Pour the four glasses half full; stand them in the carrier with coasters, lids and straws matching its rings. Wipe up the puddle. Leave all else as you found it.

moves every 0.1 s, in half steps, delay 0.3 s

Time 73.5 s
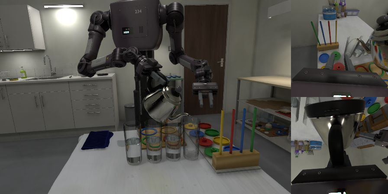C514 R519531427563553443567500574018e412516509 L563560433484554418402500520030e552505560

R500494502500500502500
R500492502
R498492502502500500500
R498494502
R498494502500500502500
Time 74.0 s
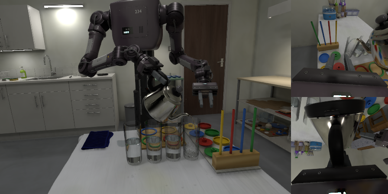C514 R520531427561556444567500574018e413516507 L563560433484554418402500519030e552505561

hold
R500494504
hold
R498494504502500500500
hold
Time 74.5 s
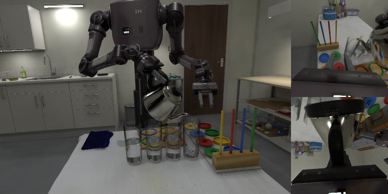C514 R520531426561557445567501574018e414516506 L563560433484554418402500520030e552505561

R498494502
hold
R498492504500500502500
hold
R500494502
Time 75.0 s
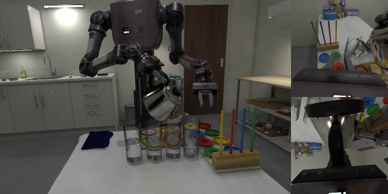C514 R521530426561558445567500574018e415516506 L563560433484554418402500520030e552505561

R498496502
R498494502
hold
hold
R498494504502500502500
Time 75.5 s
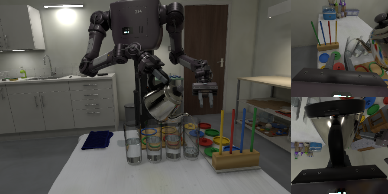C514 R521530426560558445567500574018e416516506 L563560433484554418402500520030e552505561

hold
hold
R498494502
R498494502
hold
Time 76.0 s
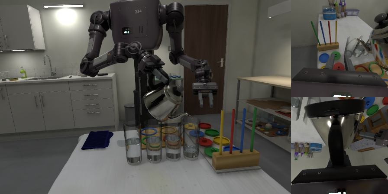C514 R521530426560559446567500574018e417516505 L563560433484554418402500520030e552505561

hold
R498494502500500502500
hold
R500494502
hold
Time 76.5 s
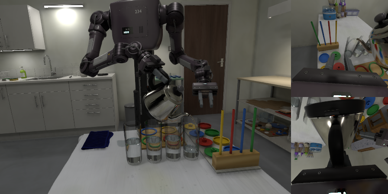C514 R521530426559559446567500574018e417516505 L563560433484554418402500520030e552505561

R498494504
R498494504502500500500
hold
R498494504500500502500
hold
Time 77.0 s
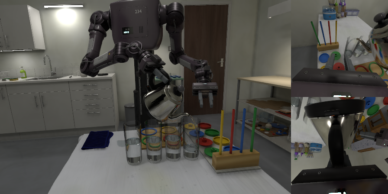C514 R522530426559560446567500574018e417515504 L563560433484554418402500520030e552505561

R498494502
hold
hold
hold
hold
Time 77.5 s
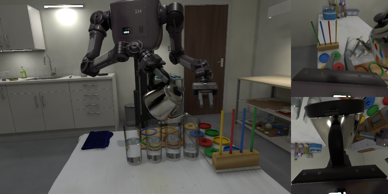C514 R522530425559561446567500574018e418515504 L563560433484554418402500520030e552505561

hold
hold
hold
hold
hold
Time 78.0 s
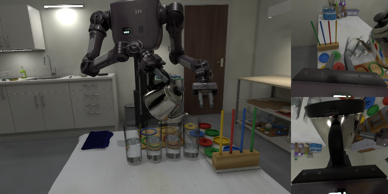C514 R522529425559561446567500574018e418515504 L563560433484554418402500520030e552505561

R498492504
R500490502500500498500e506502504
Re508502503
R500494502
R498494502500500502500
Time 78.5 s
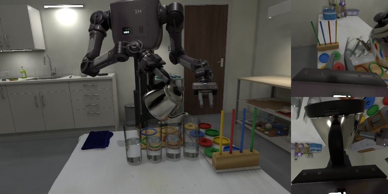C514 R522529425559561446567500574018e418515504 L563560433484554418402500520030e552505561

R498494502
hold
R500492504
R500494504502500502500
hold
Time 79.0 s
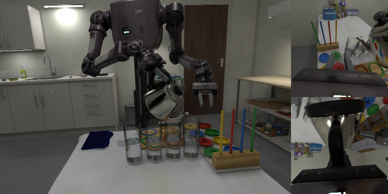C514 R522529425559561447567500574018e419515504 L563560433484554418402500520030e552505560

R498494502
hold
R498494502
hold
R498494502500500502500
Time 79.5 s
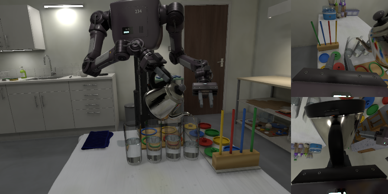C514 R523528425558562447567500574018e420515503 L563560433484554418402500520030e552505560

hold
hold
R498496504502500500500
R498496504
R500494502
